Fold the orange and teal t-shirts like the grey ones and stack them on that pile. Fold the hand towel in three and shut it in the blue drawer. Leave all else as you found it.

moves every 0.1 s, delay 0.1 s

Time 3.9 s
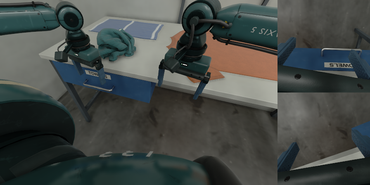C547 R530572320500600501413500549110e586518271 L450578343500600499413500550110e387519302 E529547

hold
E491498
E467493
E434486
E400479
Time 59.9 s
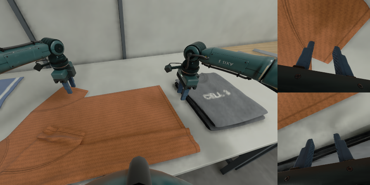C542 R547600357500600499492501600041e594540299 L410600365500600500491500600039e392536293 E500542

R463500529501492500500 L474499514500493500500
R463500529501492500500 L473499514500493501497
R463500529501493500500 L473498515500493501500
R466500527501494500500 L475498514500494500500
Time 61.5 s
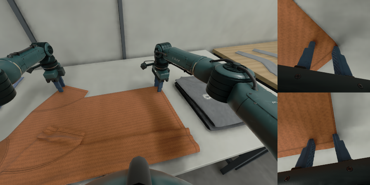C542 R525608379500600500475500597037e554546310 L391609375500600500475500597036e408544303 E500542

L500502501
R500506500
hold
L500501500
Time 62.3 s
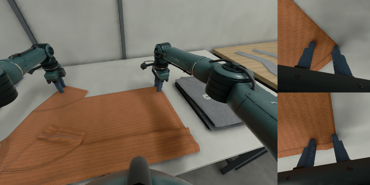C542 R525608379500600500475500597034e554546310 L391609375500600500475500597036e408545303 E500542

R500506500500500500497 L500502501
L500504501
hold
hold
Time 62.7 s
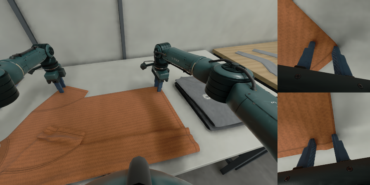C542 R525608379500600500475500597033e553546310 L391610375500600500475500597036e408545303 E500542

hold
hold
R500506499500500501497 L500504499500500500494
R501506498500500501490 L500504498500500500490
R501506497 L500504498
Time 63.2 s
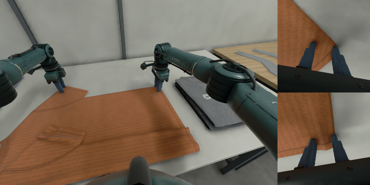C542 R525608378500600500475500597026e554546310 L391610375500600500475500597028e407545303 E500542

R501506498499500500496 L501504498500500500493
R501506497
R501506497500500500495 L500504498500500500496
R501506497 L500504497
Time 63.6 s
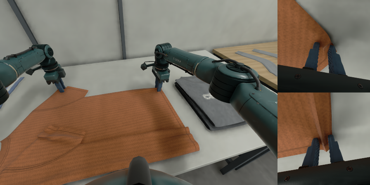C542 R525608377500600500474500597015e556546310 L391610374500600501474500597016e404545301 E500542

R501506497500500500495 L500504497499500500495
R501506497 L500504497
R501506497499501500497 L500504498499500501497
R501506497 L500504498e496496496
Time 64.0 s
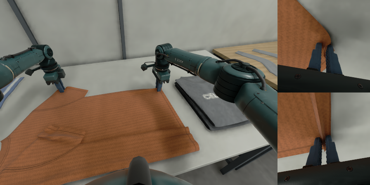C542 R525608376500600500474500597006e559546310 L391610373500600500474500597007e401544300 E500542

R501506497 L501504497500500500495
R502506496 L501504497
R502506496 L500504497
L500504498
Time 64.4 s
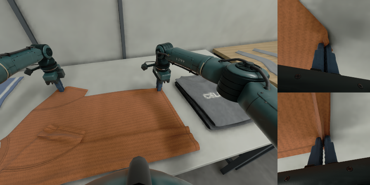C542 R525607375500600500475500597006e561545310 L392609372500600501474499597003e399542298 E500542

hold
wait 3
R500501499 L500497499
R501496499500500500500 L500489498
R501492499503500501500 L501479497503500501500
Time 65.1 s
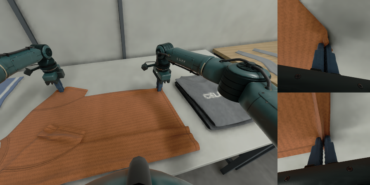C542 R526607375500600500475500597006e562545310 L392608371500600500474500597003e398541298 E500542

R501489499506500502500 L501471495506500502500
R500489498508500502500 L501468493507500501500
R500490498508500502500 L502469493506500501500
R501492498507500502500 L502474492505500501500
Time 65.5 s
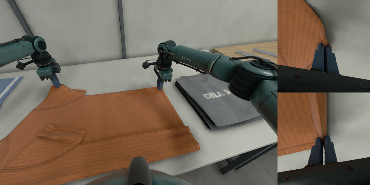C542 R526603374498600508475492596005e570543309 L392597369498600507475493596003e389535291 E500542

R502493497505500501500 L503478490505500501500
R501493496505500501500 L502480488505500501500
R501493496505500502500e513493497 L502480488504500501500
R501494496505500502500 L503480488504500501500
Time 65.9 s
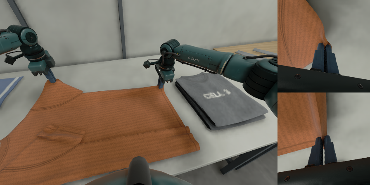C542 R526600373496599517475483595005e577541307 L394587365496599515475485596003e382531284 E500542

R501495496505500501500 L504481487505500501500
R502495495506500501500 L504482483505500501500
R502492494507500502500 L505480479505500501500
R502493492507500502500 L506479477506500502500
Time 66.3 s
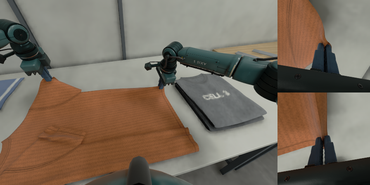C542 R527600371494597525475475594005e583541305 L395580359495597522475478594003e377529276 E500542

R502494492507500502500 L506481476506500502500
R502495492507500502500 L506484476506500501500
R503496491506500502500 L506487475506500501500
R503497491506500502500 L507489474505500501500
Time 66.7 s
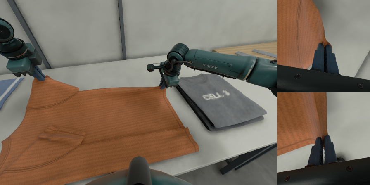C542 R527597368491593535476464590005e591540301 L398572348492595530476469592003e371529265 E500542

R502497491506500502500 L507490474505500501500
R502498491506500501500 L506493474505501501500
R502499492506500501500 L506496474505501501500
R502499492506500502500 L506497475505500502500
